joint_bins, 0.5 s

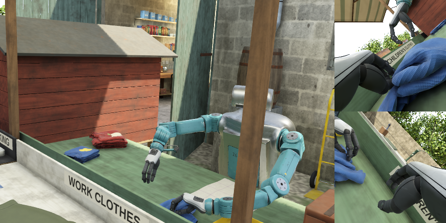R joints 96 29 -74 77 58 -51 27, 733 -111 106, 24 11 -97, 88 40 26, 42, tips 15 18 124, 21 75 125, 4 75 125. L joints 73 16 -41 42 120 -45 -82, 751 73 34, 37 -59 -72, -38 61 -70, 0, tips 16 -42 122, 25 -55 125, 5 -52 123. Torso joints 167. Base. Camera 1691 941 718, -69 -70 -20, -72 69 6

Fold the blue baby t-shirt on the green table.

128 128 128 128 128 128 128 112 128 128 128 128 128 128 128 128 128 129 136 125 145 123 131 144 0 128 128 128 128 128 128 128 129 128 128 128 128 128
